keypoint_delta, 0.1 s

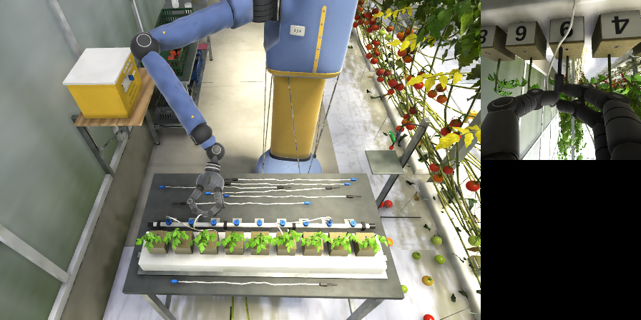R -179 1023 577, -16 44 -88, 98 -3 -20, 0, tips 0 -16 159, 15 11 160, -15 3 160. Base. Camera 2056, -3 77 64, 100 4 0

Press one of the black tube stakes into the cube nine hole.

R495514473503486493494488496t500506497i500495497m500496497 B500500500
